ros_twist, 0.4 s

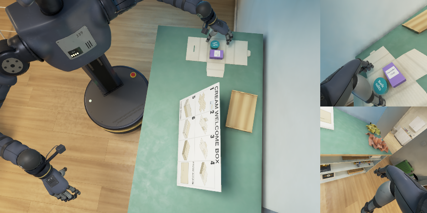R 508 -339 148, 0 0 -100, 100 0 0, 96, tips 15 -12 123, 21 106 124, 4 106 125, -13 107 122, -28 104 102. L 280 621 53, 6 -5 -100, -67 -75 0, 93, tips 15 7 124, 21 -102 125, 4 -101 125, -13 -102 122, -28 -100 105. Base. Camera 715 38 1121, -27 11 -96, 54 84 -5

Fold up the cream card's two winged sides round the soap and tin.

right_twist: {linear: {x: 0.000, y: 0.000, z: 0.000}, angular: {x: 0.00, y: 0.00, z: 0.00}}
right_gripper: {position: 0.096}
right_thumb: {thumb_x: 0.000, thumb_y: 0.000, thumb_z: 0.000}
right_index: {index_x: 0.000, index_y: 0.000, index_z: 0.000}
right_middle: {middle_x: 0.000, middle_y: 0.000, middle_z: 0.000}
right_ring: {ring_x: 0.000, ring_y: 0.000, ring_z: 0.000}
right_little: {little_x: 0.000, little_y: 0.000, little_z: 0.000}
left_twist: {linear: {x: 0.119, y: 0.111, z: -0.008}, angular: {x: 0.03, y: 0.01, z: -0.60}}
left_gripper: {position: 0.096}
left_thumb: {thumb_x: 0.000, thumb_y: 0.000, thumb_z: 0.000}
left_index: {index_x: 0.000, index_y: 0.000, index_z: 0.000}
left_middle: {middle_x: 0.000, middle_y: 0.001, middle_z: 0.002}
left_ring: {ring_x: 0.000, ring_y: 0.000, ring_z: 0.000}
left_little: {little_x: 0.001, little_y: -0.004, little_z: -0.003}
cmd_vel: {linear: {x: 0.000, y: 0.000}, angular: {z: 0.000}}
